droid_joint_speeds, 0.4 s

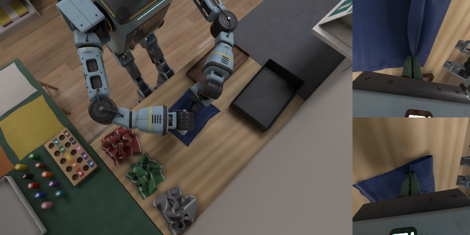R joints 99 36 -89 82 -88 95 -45, 493 -225 33, -34 -2 -94, -94 -3 34, 2. L joints 98 -2 -86 60 92 -94 -26, 473 -47 40, -35 -2 -94, -94 -3 35, 2. Torso joints 426. Base. Camera 721 -421 1004, -23 23 -94, 70 71 0

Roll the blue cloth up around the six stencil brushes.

[-0.03, 0.00, -0.01, 0.00, -0.02, -0.03, 0.00, 1.00, -0.02, -0.02, -0.01, -0.06, -0.02, 0.02, -0.04, 1.00, 0.000, 0.000, 0.000, 0.000]
